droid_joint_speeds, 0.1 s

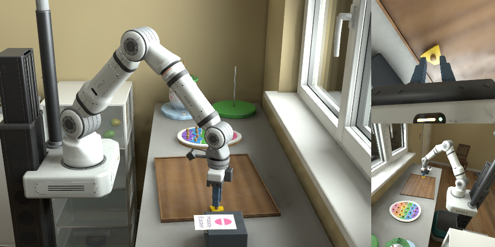R joints 31 36 101 0 42 -15, 531 -277 48, 0 0 -100, 27 96 0, 25. Torso joints 409. Camera 407 -1610 809, 2 94 -35, 100 -2 0

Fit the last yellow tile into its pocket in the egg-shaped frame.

[0.00, 0.08, 0.01, 0.00, -0.09, 0.05, 0.78, 0.000]
